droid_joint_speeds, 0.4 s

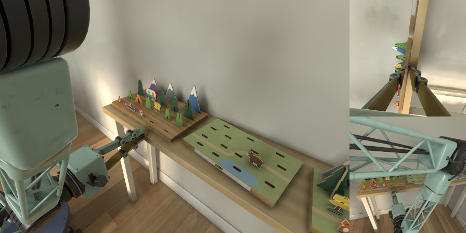R joints 9 99 111 103 97 -119, 598 243 763, 40 92 0, 0 0 -100, 20. Torso joints 307. Camera 844 -232 1184, -18 82 -54, 98 21 0

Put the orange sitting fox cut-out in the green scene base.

[0.00, 0.00, 0.00, 0.00, 0.00, 0.00, 1.00, 0.000]
